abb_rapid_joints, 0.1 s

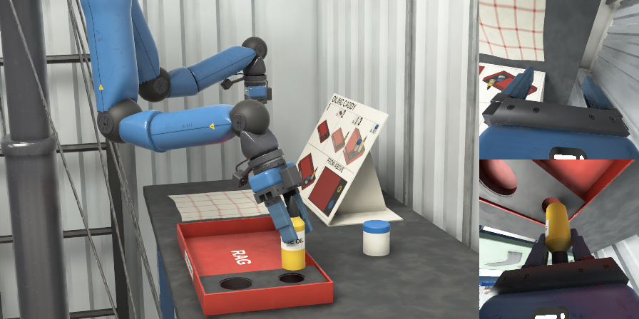R joints 43 -4 104 0 -75 1, 391 -511 126, 31 -30 -90, 70 72 0, 44. L joints 18 13 97 0 -110 -18, 485 350 173, 0 0 -100, 0 100 0, 94. Torso joints 845. Base. Camera 67 -1838 557, 16 96 -21, 98 -17 -3
T_ROB_R: MoveAbsJ [43.3,-3.8,104.5,-0.3,-74.8,1.0], vmax, fine, tool0;
T_ROB_R: g_MoveTo 43.9;
T_ROB_L: MoveAbsJ [18.4,12.7,97.1,0.0,-109.8,-18.4], vmax, fine, tool0;
T_ROB_L: g_MoveTo 94.0;
Set_torso [845.0];
Set_base [0.0,0.0,0.0];

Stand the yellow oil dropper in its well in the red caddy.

T_ROB_R: MoveAbsJ [44.6,-3.8,103.1,0.1,-73.5,-0.2], vmax, fine, tool0;
T_ROB_R: g_MoveTo 34.5;
Set_base [-0.1,-0.1,0.0];
